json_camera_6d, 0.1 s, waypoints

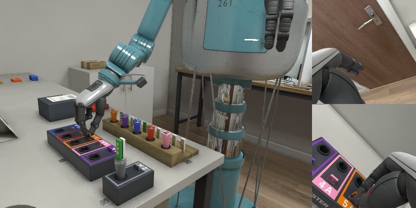R -179 72 625, -13 96 25, -72 8 -68, 0, tips 16 40 124, 16 54 125, 7 45 62. L 208 -112 422, -4 96 28, 39 -24 89, 96, tips 15 12 123, 21 -106 124, 4 -106 125. Base. Camera 313, 4 -96 -28
{"right": {"position": [-0.179, 0.072, 0.625], "rotation": [0.677, 0.267, -0.686, -0.724, 0.078, -0.685], "gripper": 0.000, "thumb": [0.016, 0.040, 0.124], "index": [0.016, 0.054, 0.125], "middle": [0.007, 0.045, 0.062]}, "left": {"position": [0.208, -0.112, 0.422], "rotation": [-0.921, -0.143, 0.361, 0.387, -0.244, 0.889], "gripper": 0.096, "thumb": [0.015, 0.012, 0.123], "index": [0.021, -0.106, 0.124], "middle": [0.004, -0.106, 0.125]}, "base": [0.000, 0.000, 0.000]}

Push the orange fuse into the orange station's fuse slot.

{"right": {"position": [-0.179, 0.075, 0.627], "rotation": [0.677, 0.269, -0.685, -0.725, 0.081, -0.684], "gripper": 0.000, "thumb": [0.017, 0.049, 0.121], "index": [0.018, 0.043, 0.121], "middle": [0.007, 0.045, 0.062]}, "left": {"position": [0.207, -0.112, 0.422], "rotation": [-0.921, -0.143, 0.361, 0.387, -0.244, 0.889], "gripper": 0.096, "thumb": [0.015, 0.012, 0.123], "index": [0.021, -0.106, 0.124], "middle": [0.004, -0.106, 0.125]}, "base": [0.000, 0.000, 0.000]}
